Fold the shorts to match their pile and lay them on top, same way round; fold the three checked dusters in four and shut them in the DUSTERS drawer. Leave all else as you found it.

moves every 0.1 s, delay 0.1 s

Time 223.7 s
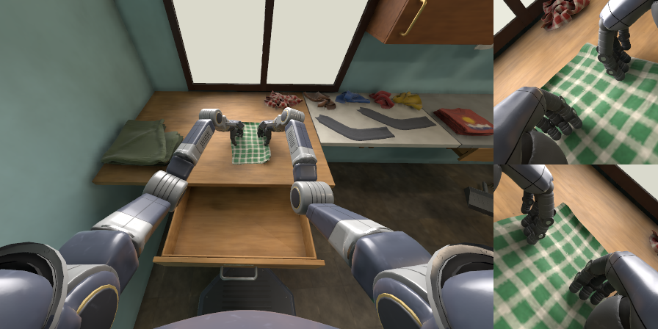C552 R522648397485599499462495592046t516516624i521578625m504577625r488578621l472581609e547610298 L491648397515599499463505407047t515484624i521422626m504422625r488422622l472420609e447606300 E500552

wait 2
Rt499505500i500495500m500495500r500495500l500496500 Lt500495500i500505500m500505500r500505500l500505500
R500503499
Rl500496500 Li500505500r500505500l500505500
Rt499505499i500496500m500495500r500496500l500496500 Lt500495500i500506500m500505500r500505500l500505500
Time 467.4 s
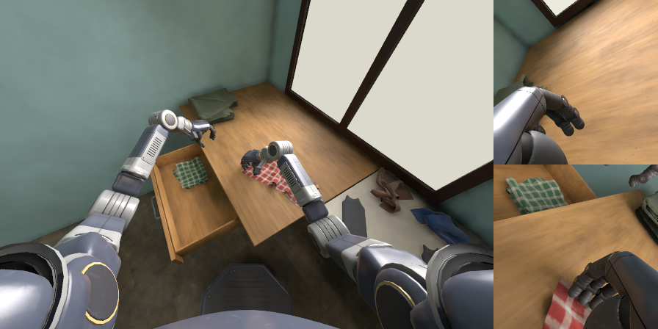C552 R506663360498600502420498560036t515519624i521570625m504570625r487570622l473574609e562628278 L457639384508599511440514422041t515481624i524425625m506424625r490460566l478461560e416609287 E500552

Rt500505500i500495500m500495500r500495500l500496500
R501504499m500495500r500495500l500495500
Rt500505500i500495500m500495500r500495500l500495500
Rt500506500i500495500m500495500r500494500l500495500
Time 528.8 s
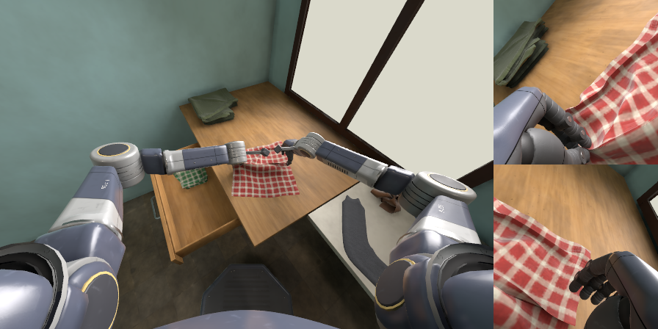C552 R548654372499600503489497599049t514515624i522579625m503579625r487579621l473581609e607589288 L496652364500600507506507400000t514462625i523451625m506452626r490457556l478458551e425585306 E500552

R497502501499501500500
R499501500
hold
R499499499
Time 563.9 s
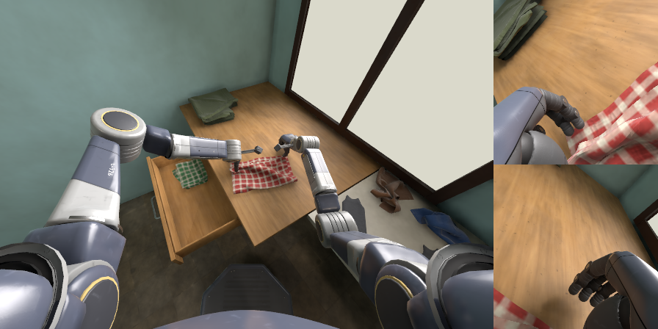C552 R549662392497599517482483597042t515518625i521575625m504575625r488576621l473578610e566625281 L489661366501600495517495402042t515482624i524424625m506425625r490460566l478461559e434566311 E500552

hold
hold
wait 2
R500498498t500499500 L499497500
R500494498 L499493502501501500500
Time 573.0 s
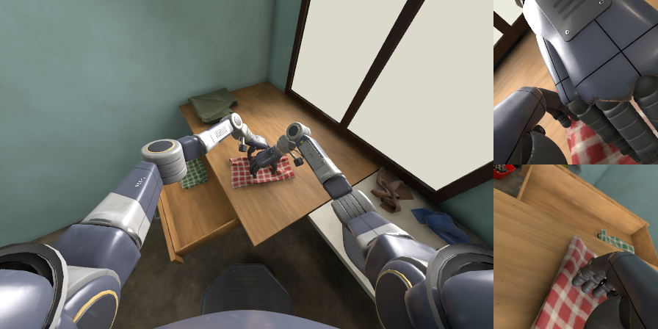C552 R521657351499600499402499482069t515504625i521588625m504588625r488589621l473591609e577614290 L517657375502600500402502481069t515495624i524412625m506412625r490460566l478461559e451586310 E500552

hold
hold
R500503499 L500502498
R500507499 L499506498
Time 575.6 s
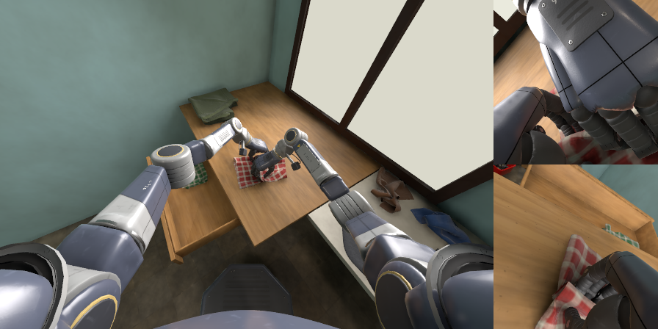C552 R521664352499600500402499482003t517543618i520559622m504565623r488567622l472569609e576615290 L517663376502600500402502481027t515473623i523432625m506431624r490460565l479461558e457589309 E500552

Rt499492503i500499501m500497501r500493500l500493500 Lt500500501i500503500m500503501r500500497l501500498
Rt499492503i500500501m500498501r500495500l500495500 Lt499506503i500500501l501499498
Rt500493502i500501501l500496500 Lt499507503m500500502r500500497l500500498
Rt500495502i500502501r500497500 Lr500500497l500500498
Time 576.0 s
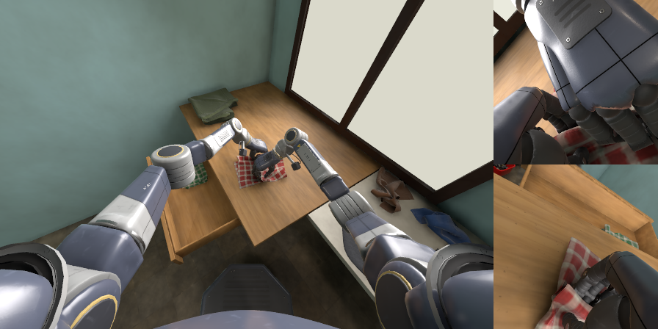C552 R521663352498600500402498482008t515536621i520557623m504561624r488559622l472561609e576615290 L517663376502600500402502481009t516463621i523439624m506438623r490460562l479460555e457589309 E500552

Rt500495502m500500501l500498500 L498502498r500499498l500499498
Lt500503501i501500501l500499500
R501502499r500499500 Lt500503501r500499501l500500501
R501502499500500500500i501501501r500499500l500499500 Lt500504501r500500502l500501503
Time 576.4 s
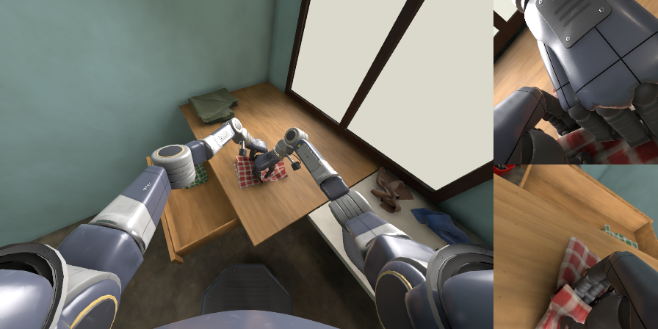C552 R521663352498600500402498482012t515533623i520558624m504561625r488556622l472558609e576615290 L517663376502600500402502481013t516467623i523440625m506438624r490459559l479459553e457589309 E500552

Rt500496501m500499500 Lm500500501r500500503
Rl500499500 Ll500501502
Rr500499500l500499500 Lr500500502l500500502
Lr500500502
Rt500500501i500499500m500499500 Lt500499500i500501500m500501500
Rt501511497i499493498m500496499 Lt501488497i499506498m500506498r499500500
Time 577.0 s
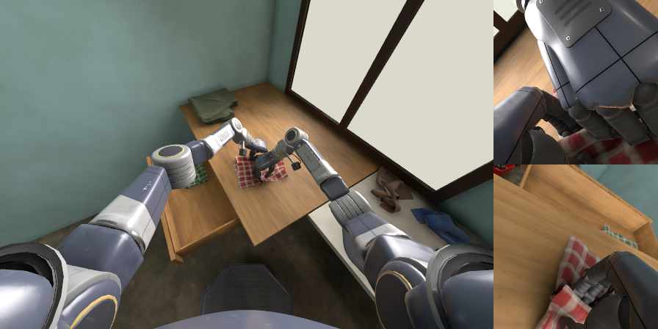C552 R521663352498600500402498482012t515532623i521558625m504560625r488555622l472557609e576615290 L517663376502600500402502481014t516469623i524440625m506439624r491459563l478460557e457589309 E500552

Rt502523491i499487495m500492497 Lt502476491i498512496m500512496r499500498l501500498
Rt504532485i499482493m500490496r500499500l500499500 Lt504468485i497516493m499516493r500500497
Ri499484493m500492497r500498500l500498500 Li497515494l501499498
Rm501492497 Lt504475488i498515494m499513494r500500497l501499498
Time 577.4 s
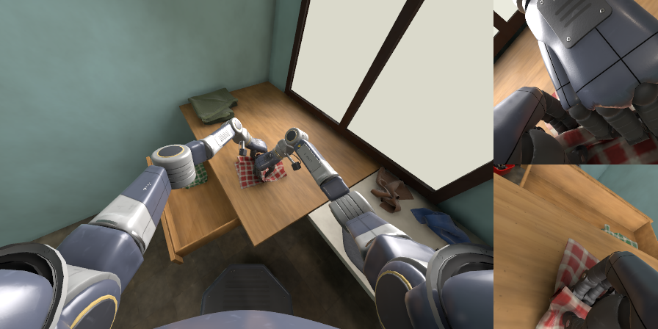C552 R521663352498600500402498482001t516539622i522554624m504556623r488554622l473556609e576615290 L517663376502600500402502481000t515459621i523444624m506444623r490459562l479460556e457589309 E500552

Rt503529485i498482492m501491497r500497500l500497500 Ll500500498
Lt504475487i498516493m500514493r500500497l500500498
Ri500481492m500491497r500497500l500497500 Lt504474487i496517493m499516493r500499497l500500498
Rt504530485i499480492m500490496 Ll500499498
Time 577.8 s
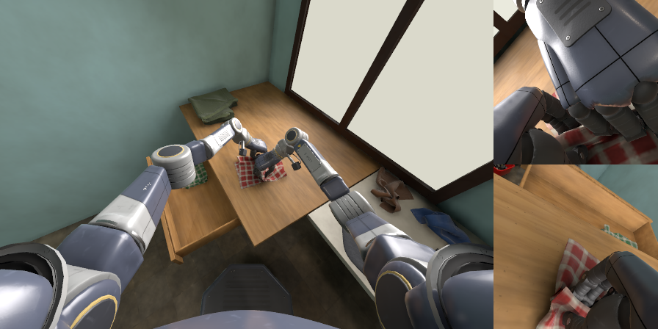C552 R521663352498600500402498482001t516539622i521554624m504555624r488552622l473553609e576615290 L517663376502600500402502481000t516459621i524444624m506443623r490459559l479460553e457589309 E500552

Rr500497499l500498500
Rt503532484m501490496l500498500 Lt504473486i497518492r500499499l500499499
Rt504533484i498480491m501490496r500497499 Ll500499499
Ri499479490r500497500l500498500 L498502498t504472486
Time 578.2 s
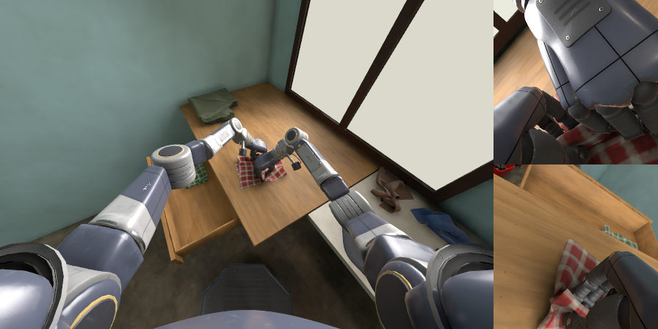C552 R521663352498600500402498482001t515538623i520553625m504553625r487550622l472551609e576615290 L517663376502600500402502481000t515459621i523445625m501446623r490458557l478459552e457589309 E500552

R500499499t504534483m501489495 L498499498m504513493r499499499
R500495498i497478490 L498495497
R500488499t504534482 L498488498m504514493
R500481499m502489495 L499482499i495519492
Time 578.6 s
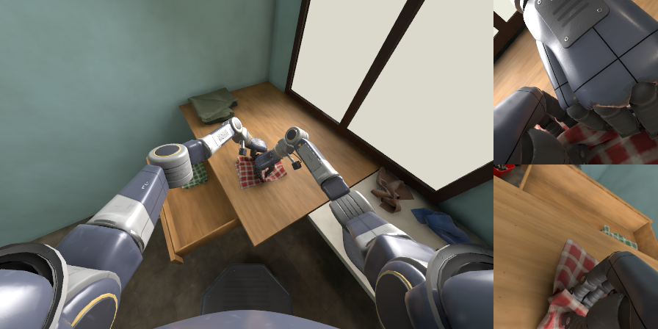C552 R521662352498600499402498482000t516538623i522554626m503553625r487548622l473549609e576615290 L517662375502600500402502482000t517458621i524444625m502447623r490457556l478458551e455589309 E500552

R500480498t504535482m502489495 L499479498
R500480498i497477489 L499480498
R500480499 L499480498t503472485i496520491
R500481499m500488494 L499480498m503513493e494488503
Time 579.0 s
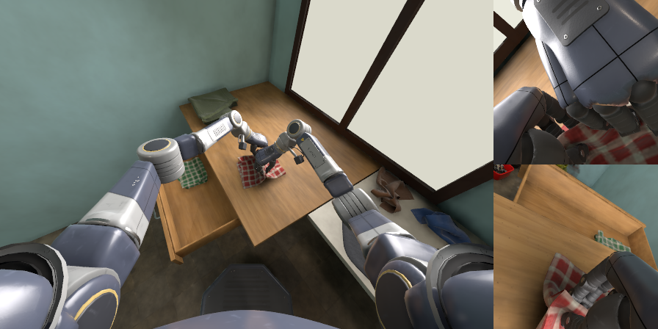C552 R521653352498600500402498482000t516537624i522553626m504552625r487548622l473549609e578613291 L517653376502600500402502481000t517458622i524444625m501449623r490457556l478458551e450585310 E500552

R500481498 L499481497e495488503
R500481496t504536481 L500481496m502513492e494490502
R500481496i497476489 L501481495t500472485i501522491m498514492
R500481495 L500480495t500471485
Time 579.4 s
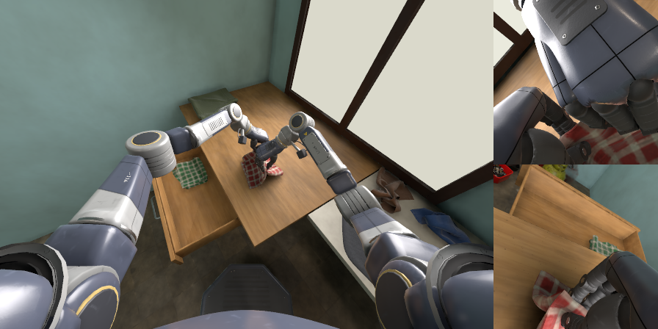C552 R521645351498600500402498482000t516537624i522553626m501551625r487547622l473549609e579611292 L517645375502600500402502481000t520457622i518444626m507449624r489457556l478458551e446580311 E500552

R500480495e499497503 L500480494
R501481495t504537481 L500481495t497470484i494523490m499512493
R500482495 L500481495
R500481496 L501481495
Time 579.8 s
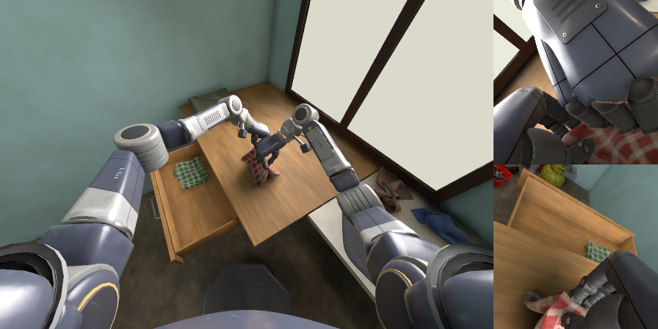C552 R522636349498600500402498482000t516537624i522553626m501551625r487547622l473549609e579610293 L517637373502600500402502481000t524457622i525443627m505455621r489457556l478458551e442576312 E500552

R500481496 L501481495t497470483i495524489
R501482495i497475488m504489495 L500481495e497488501
R501485496 L500485495
R500488497 L500489497
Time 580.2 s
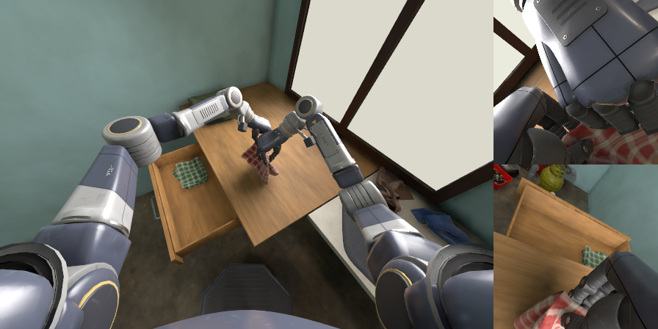C552 R522629348498600500402498482000t516537624i522553626m505552626r487547622l473549609e581608294 L517629371502600501402502481000t523457622i524443627m505456621r490457556l478458551e439571312 E500552

R500494498m499488494 L500494498
R500498499t503538480 L499497499
hold
hold
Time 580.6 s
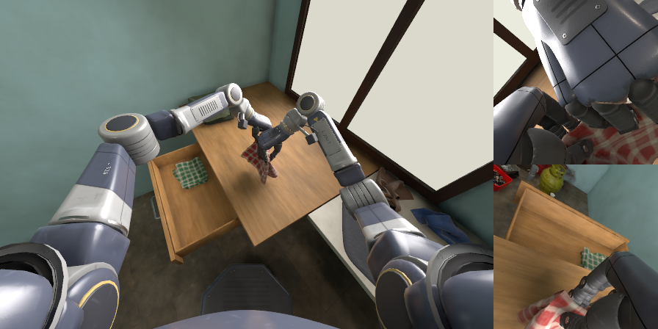C552 R522626347498600500402498482000t517537624i522553626m508551626r487547622l473549609e581607295 L517627371502600500402502481000t524457622i524443627m505456621r489457556l478458551e438569312 E500552

hold
hold
R499500498
hold
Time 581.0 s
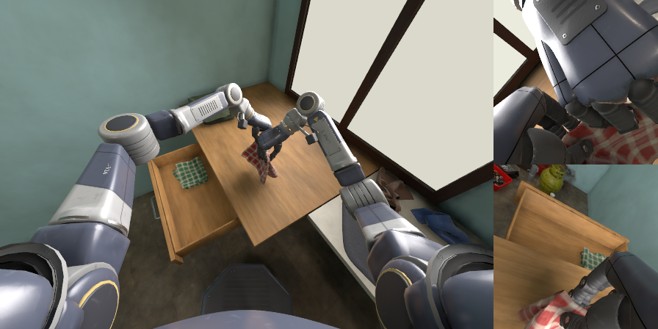C552 R522626347498600500402498482000t517537624i522553626m508551626r487547622l473549609e581607295 L517627371502600500402502481000t524457622i524443627m505456621r489457556l478458551e438569312 E500552

hold
hold
hold
hold
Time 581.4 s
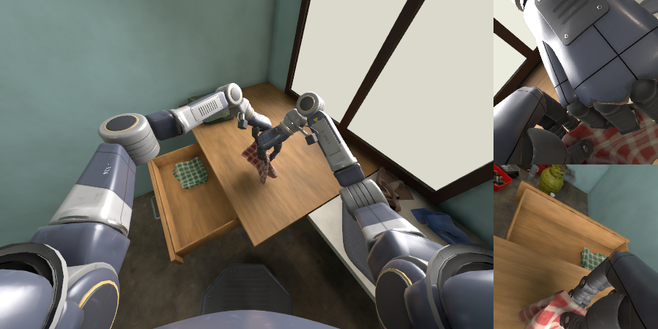C552 R522626347498600500402498482000t517537624i522553626m508551626r487547622l473549609e581607295 L517627371502600500402502481000t524457622i524443627m505456621r489457556l478458551e438569312 E500552

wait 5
R500506496500494500500 L495506494500494500500
R501513492500488499500 L491512489500488501500
R500515491500486499500 L489514488500486501500
R499514491501487499500 L489514488500487501500
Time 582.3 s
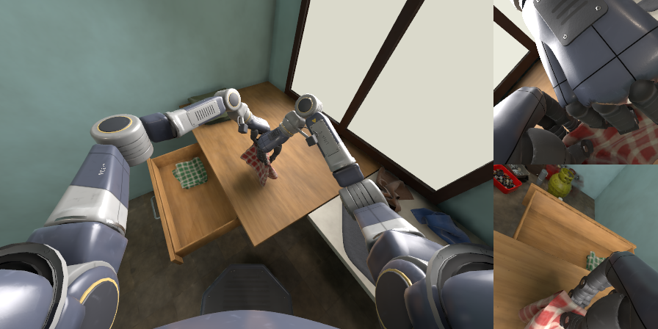C552 R522629346499600500404499473000t517537624i522553626m508551626r487547622l473549609e580607295 L515630369501600500404501473000t524457622i524443627m505456621r489457556l478458551e433569311 E500552

R496512491501490499500 L488512487500490500500e484495496
R492510490500493499500 L486510487500493499500e483495495
R487508489500495499500 L484508488500495499500
R485507489501497499500 L483507488501497499500
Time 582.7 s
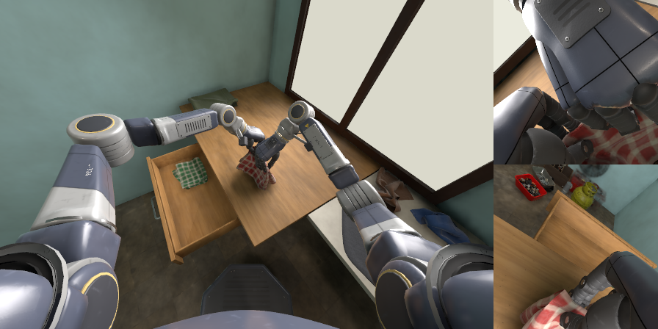C552 R521636342500600500409500458000t517537624i522553626m508551626r487547622l473549609e579609295 L510636364501600500409501458000t524457622i524443627m505456621r489457556l478458551e425567308 E500552

R485507489501497498500 L483506488501498499500
R485507489501497498500 L483507488500497499500
R485506489501498499500 L483507488500497499500
R485506489500498499500 L483507488501498499500
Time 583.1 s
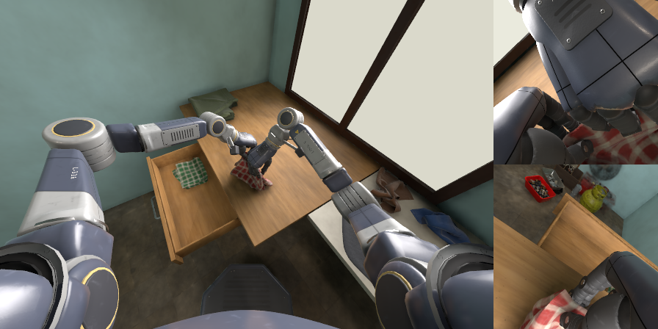C552 R514639338503600502412503453000t517537624i522553626m508551626r487547622l473549609e577610294 L503639359502600501412503453000t524457622i524443627m505456621r489457556l478458551e416567305 E500552

R485507489500497499500 L483507488501498499500e483499490
R485507489501497499500 L483507488500497499500
R485507489 L483507488500498499500
R484508489501499499500 L484507488501499499500
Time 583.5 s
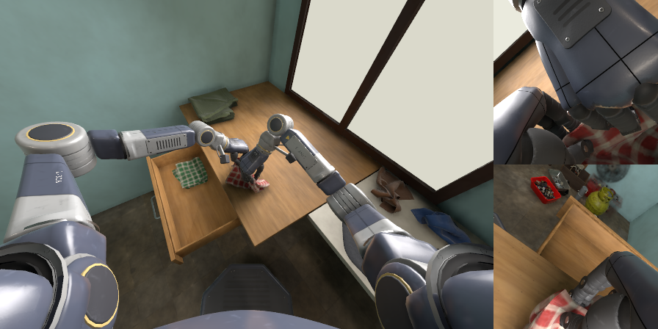C552 R508642333504600502414505450000t517537624i522553626m508551626r487547622l473549609e574612294 L495642354504600502414505450000t524457622i524443627m505456621r489457556l478458551e409566300 E500552

R484509489 L484508489
R484508490501500499500 L484509490500500499500
R484509490501500499500 L484509490501500499500e487508488
R484509489501500499500 L484509489501500499500e487507487
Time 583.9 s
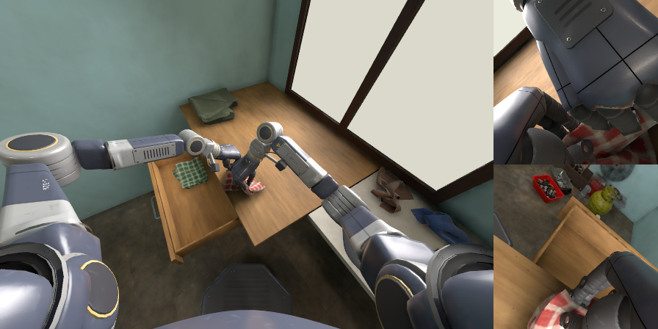C552 R500646329506600504414507449000t517537624i522553626m508551626r487547622l473549609e571614293 L488646350506600503414507449000t524457622i524443627m505456621r489457556l478458551e402569295 E500552

R484509489501500499500e489505498 L483509489501500499500e486509486
R484509490501500499500 L484509489501500499500e487511485
R483509489501500499500 L484509489500500499500e487511484
R485508490501500499500 L485508490500500499500e489510485
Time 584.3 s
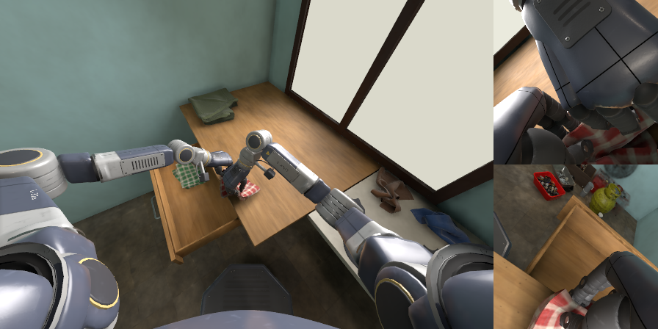C552 R493650324508600505414509449000t517537624i522553626m508551626r487547622l473549609e567616292 L480650345508600505414509449000t524457622i524443627m505456621r489457556l478458551e396573288 E500552

R492504494 L491505494e494507491
R498501498 Le499503498
hold
hold
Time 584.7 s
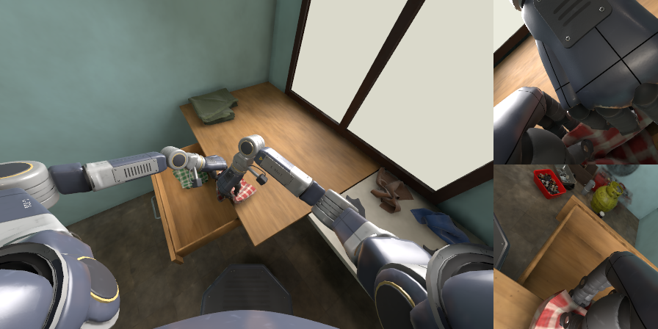C552 R489653322509599505414510449000t517537624i522553626m508551626r487547622l473549609e565617292 L476653343509599505414510449000t524457622i524443627m505456621r489457556l478458551e393575284 E500552

L501499499
hold
R501499499
R502499499
hold
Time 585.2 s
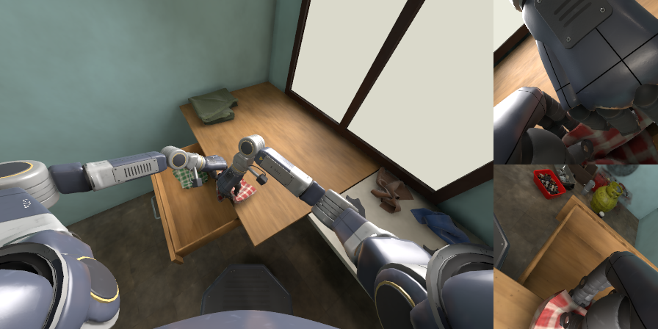C552 R489653322509599505414510449000t517537624i522553626m508551626r487547622l473549609e565617292 L476653343509600505414510449000t524457622i524443627m505456621r489457556l478458551e393575284 E500552

hold
hold
R498502497500500499500 L498501497501500499500
R494504495 L494504495
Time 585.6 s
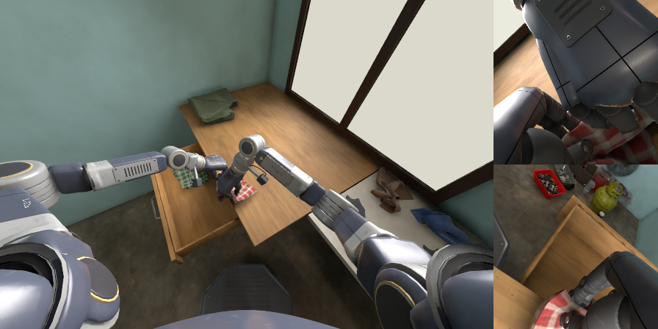C552 R489653322509599505414510449000t517537624i522553626m508551626r487547622l473549609e565617292 L476653343509599505414510450000t524457622i524443627m505456621r489457556l478458551e393575284 E500552

R490507493501500499500 L490507493501500499500
R488509492501500499500 L488509491501500499500
R486509491501500499500 L487510491501500498500
R487509491501500498500 L487509491e493513483
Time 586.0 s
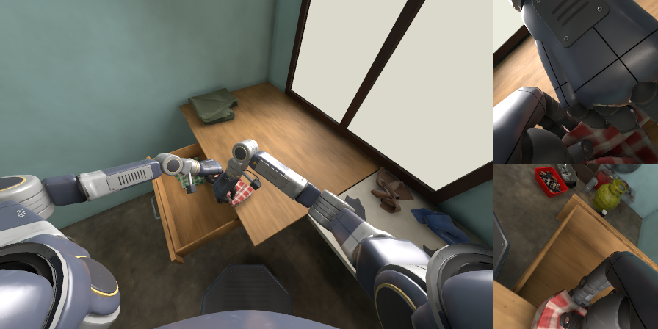C552 R484656319511599506415512449000t517537624i522553626m508552626r487547622l473549609e562617292 L471657340511599507414513450000t524457622i524443627m505456621r489457556l478458551e390580278 E500552

R487510491501500498500 L487509491501500499500e494511484
R487510491501500499500 L487510491501500498500e495514482
R487509491502500499500 L487510491e496515481
R487509491 L487509491501500499500e497515481
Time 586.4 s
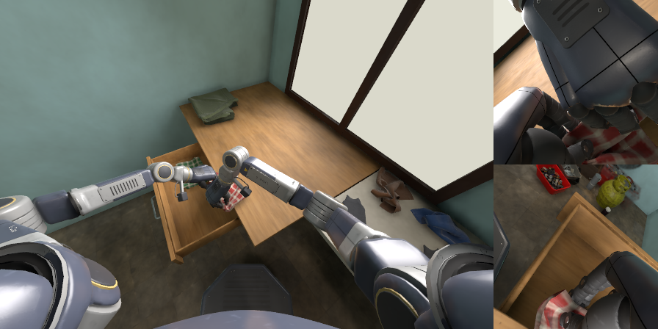C552 R478661316514599508415516450000t517537624i522553626m508552626r487547622l473549609e558618291 L465661336514599508415516450000t524457622i524443627m505456621r489457556l478458551e386585269 E500552

R488511492501500499500 L488510492501500499500e498515482
R489512492 L489512492e499514483
R489512493 L489513493500500499500e501514485
R490513493501500499500 L490513493
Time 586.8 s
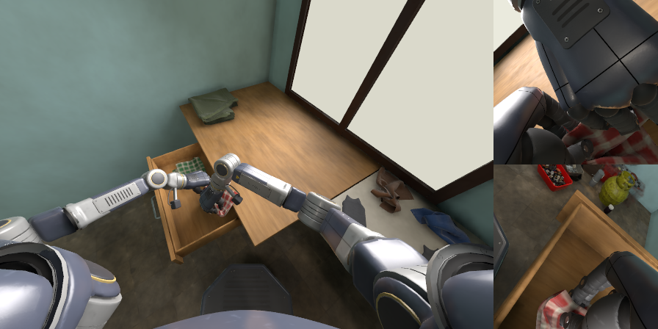C552 R473666312515598509415518450000t517537624i522553626m508552626r487547622l473549609e554618291 L460666333515598509415518450000t524457622i524443627m505456621r489457556l478458551e386592261 E500552

R491514493 L491513493501500499500
R491514493 L490514493
R490513493501500500500 L490514493
R490513493501500499500 L490514493
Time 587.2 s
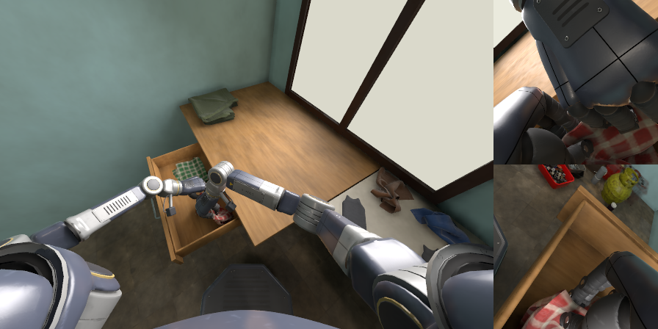C552 R468673310516598510416519450000t517537624i522553626m508552626r487547622l473549609e551619290 L455673330517598510415519450000t524457622i524443627m505456621r489457556l478458551e387598254 E500552

R491514493 L490513493501500499500
R490514493 L490513493
R489513492501500500500 L490512493
R489511492501500499500 L489512493500499499500e504508490
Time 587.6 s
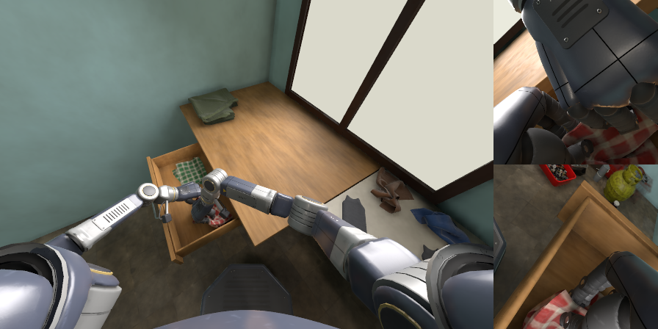C552 R463679307518598510416520450000t517537624i522553626m508552626r487547622l473549609e546619289 L450679327518598511416521451000t524457622i524443627m505456621r489457556l478458551e389604247 E500552

R489511492501500499500 L488511492e504508489
R488511492501500499500 L487511491501500499500e505508488
R488511492501500499500 L488511492e505508489
R488510493 L489511492501500499500e505508491
